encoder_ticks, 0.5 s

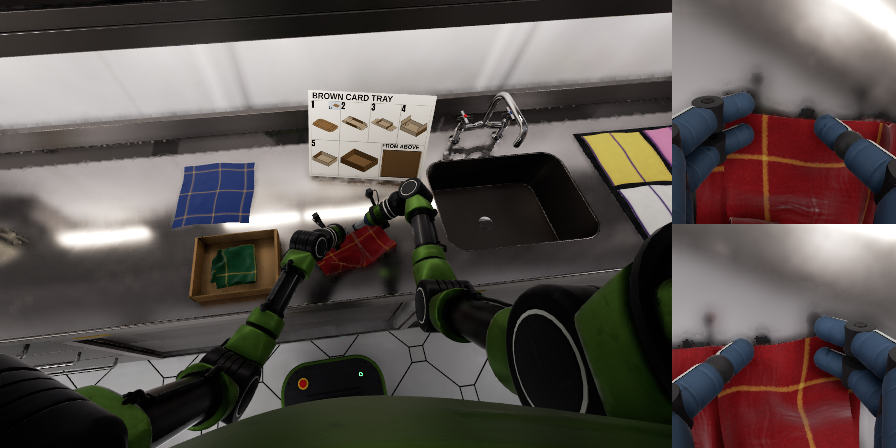R joints 10 15 65 49 -92 46, 577 -179 31, 30 24 -92, 40 -91 -11, 40, tips 0 -29 145, 12 28 147, -12 28 146. L joints -32 4 79 22 -38 126, 524 -51 31, 32 2 -95, 37 -92 10, 40, tips 0 29 145, 12 -28 146, -12 -28 146. Torso joints 840. Base. Camera 99 -11 928, 48 -7 -88, -15 -99 0
2156,2216,2786,2608,1000,2568,40,0,-29,145,12,28,147,-12,28,146,1689,2099,2948,2304,1611,3476,40,0,29,145,12,-28,146,-12,-28,146,840,0,0,2048

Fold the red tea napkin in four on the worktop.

2156,2220,2771,2607,1009,2559,39,0,-29,145,12,28,147,-12,28,146,1690,2100,2939,2309,1618,3470,40,0,30,145,12,-28,146,-12,-28,146,840,0,0,2048
